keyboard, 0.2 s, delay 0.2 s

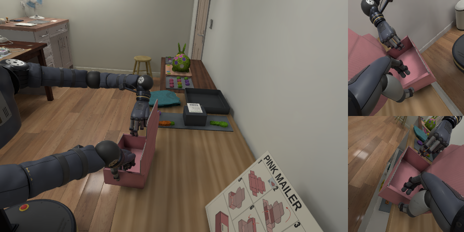R -150 589 579, 1 100 5, 15 -5 99, 27, tips 15 25 124, 23 68 126, 6 68 125, -10 40 66, -21 39 59. L -124 548 801, -1 100 -5, 8 5 100, 33, tips 15 -23 124, 24 -71 125, 6 -71 126, -10 -40 66, -21 -39 60. Base. Camera 1428, 4 50 87, 100 -8 0

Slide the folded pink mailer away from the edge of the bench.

R> x10 thumb 0 1 0 index 0 -2 0 middle 0 -2 1 L> a1 f16 s1 x9 thumb 0 -3 0 index 0 3 0 ring -1 0 0
